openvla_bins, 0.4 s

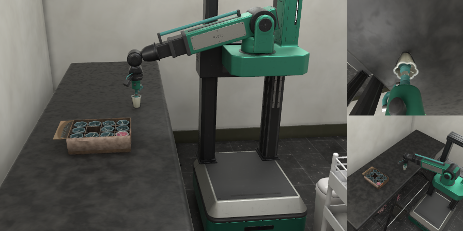R -169 -74 1836, 1 93 38, -99 -4 11, 40. Camera 1314, -1 -93 -38

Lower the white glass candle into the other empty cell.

128 129 128 128 128 128 0
